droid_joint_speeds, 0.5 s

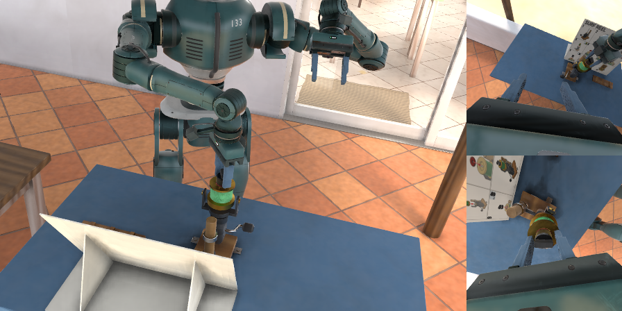R joints 93 9 -94 60 -85 89 128, 562 -39 241, -1 0 -100, -98 -21 1, 42. L joints 58 71 -17 137 -98 94 41, 398 267 435, 69 -18 -70, -25 -97 -1, 68. Torso joints 484. Base. Camera 1524 -261 970, -81 20 -56, 19 98 9

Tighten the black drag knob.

[-0.02, 0.00, 0.05, 0.00, -0.04, 0.02, -2.18, 0.62, 0.00, 0.00, 0.00, 0.00, 0.00, 0.00, 0.00, 0.38, 0.000, 0.000, 0.000, 0.000]
